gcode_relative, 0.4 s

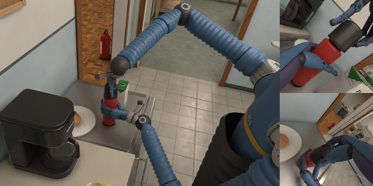R 740 -159 195, 0 -3 -100, 42 -91 3, 77, tips 14 -1 145, 23 91 143, 6 92 143, -11 86 139. L 753 -206 86, 64 -77 0, -77 -64 0, 59, tips 14 -5 146, 23 -85 141, 6 -73 142, -10 -82 138. Camera 463 827 958, 10 -80 -60, -97 -21 12

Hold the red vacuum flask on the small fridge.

T1 G91 G1 X6.2 Y-0.2 Z-0.5 A0.0 B0.1 C-41.3 S62.2
T2 G91 G1 X0.1 Y0.2 Z0.0 A0.0 B0.0 C0.0 S43.7
